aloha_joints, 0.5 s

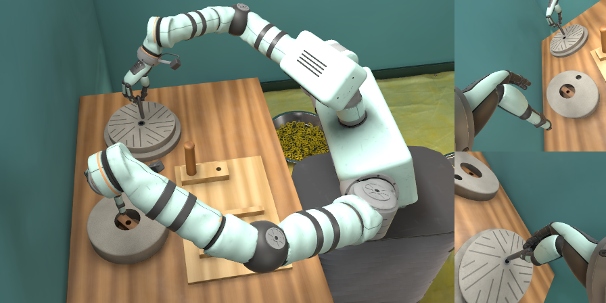R joints 107 74 -61 91 113 -83 44, 657 -221 147, -1 0 -100, 91 41 -1, 5, tips 13 30 104, 18 48 105, 4 47 106. L joints 123 58 -60 53 140 -104 8, 686 198 256, 0 0 -100, -60 80 0, 80, tips 13 7 104, 18 -86 105, 3 -85 105. Torso joints 79. Base. Camera 501 785 1012, -6 -67 -74, -100 9 0
[2.143, 1.016, -1.054, 0.924, 2.446, -1.816, 0.139, 0.99, 0.013, 0.007, 0.104, 0.018, -0.086, 0.105, 0.003, -0.085, 0.105, 1.865, 1.299, -1.064, 1.585, 1.974, -1.457, 0.768, 0.06, 0.013, 0.030, 0.104, 0.018, 0.048, 0.105, 0.004, 0.047, 0.106, 0.079, 0.000, 0.000, 0.000]

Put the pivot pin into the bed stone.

[2.143, 1.015, -1.054, 0.924, 2.446, -1.817, 0.139, 0.99, 0.013, 0.006, 0.104, 0.018, -0.086, 0.105, 0.003, -0.085, 0.105, 1.826, 1.295, -1.062, 1.574, 1.938, -1.416, 0.735, 0.00, 0.013, 0.037, 0.102, 0.017, 0.043, 0.104, 0.004, 0.045, 0.105, 0.080, 0.000, 0.000, 0.000]
